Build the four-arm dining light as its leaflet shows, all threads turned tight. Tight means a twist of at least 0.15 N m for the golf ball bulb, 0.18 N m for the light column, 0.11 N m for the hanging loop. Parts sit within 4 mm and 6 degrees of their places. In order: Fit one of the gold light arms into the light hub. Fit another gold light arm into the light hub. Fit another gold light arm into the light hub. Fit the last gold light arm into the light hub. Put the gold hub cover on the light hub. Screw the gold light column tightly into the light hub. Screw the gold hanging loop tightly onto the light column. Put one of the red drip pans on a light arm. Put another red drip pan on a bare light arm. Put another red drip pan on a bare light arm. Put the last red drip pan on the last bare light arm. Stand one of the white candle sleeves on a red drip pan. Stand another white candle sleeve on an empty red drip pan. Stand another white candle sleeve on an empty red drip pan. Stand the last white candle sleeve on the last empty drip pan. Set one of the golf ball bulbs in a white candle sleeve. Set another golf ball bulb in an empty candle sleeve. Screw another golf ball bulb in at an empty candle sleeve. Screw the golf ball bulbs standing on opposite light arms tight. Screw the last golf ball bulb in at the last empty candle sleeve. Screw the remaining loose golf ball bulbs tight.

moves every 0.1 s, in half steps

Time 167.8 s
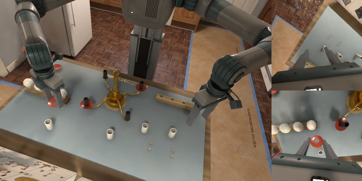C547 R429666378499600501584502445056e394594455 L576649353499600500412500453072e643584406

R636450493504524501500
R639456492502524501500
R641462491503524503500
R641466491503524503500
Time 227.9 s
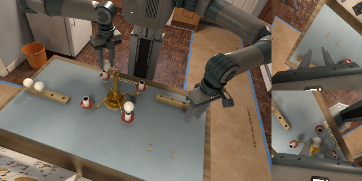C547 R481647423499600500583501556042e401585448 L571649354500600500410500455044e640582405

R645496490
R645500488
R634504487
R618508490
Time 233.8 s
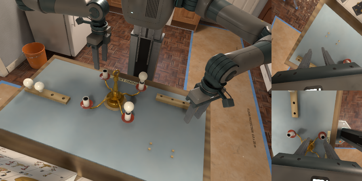C547 R471646424500600500539500592062e390586459 L571649354500600500410500455044e640582405

R355518483500454500500
R355520476500454500500
R357522470501454502500
R358526465501454502500
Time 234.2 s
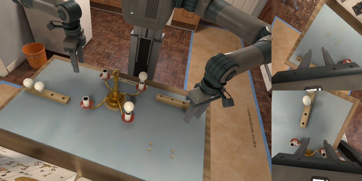C547 R442650420501600500508500600062e377587476 L571649354500600500410500455044e640583405

R361528460501454502500
R364530457499454502500
R365532455498454501500e484506532
R375536458498456501500
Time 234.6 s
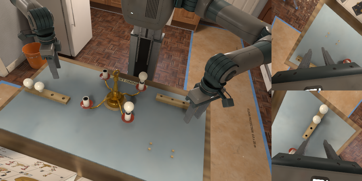C547 R421654413501600501483499599062e373589485 L571649354500600500410500455044e640583405

R389536464499462502500
R410536473499468502500
R434528482499476502500
R458522492498484501500
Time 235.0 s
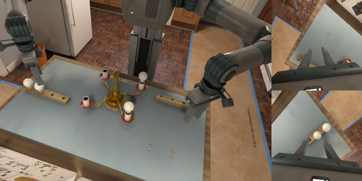C547 R400662407501600501460499592062e372591487 L571649354500600500410500455044e640583405

hold
R494504500498496501500
R500498500
hold
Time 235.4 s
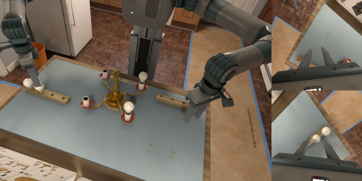C547 R397663406501600500456500590062e371592488 L571649354500600500410500455044e640583405

hold
hold
hold
R502498501
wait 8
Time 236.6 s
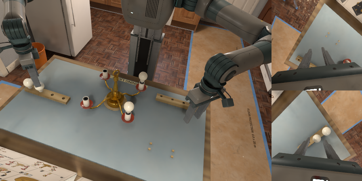C547 R398663406501600500456500590062e372592487 L571649354500600500410500455044e640583405

R501514502 L495498504500490500518
R501532502 L489496505500478500500
R501546502 L479496506500464500500
R501548502 L471494509500452500500
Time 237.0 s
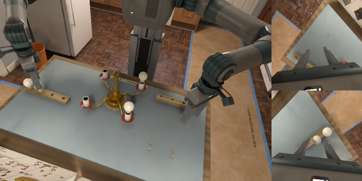C547 R398669406501600500456500590062e372594487 L568648355500600500418500443062e639583404

R501544504 L464494511500438500500
R501538504 L458492513500430500500
R501524504 L455492511500426500500
R501510502 L455490511500424500500
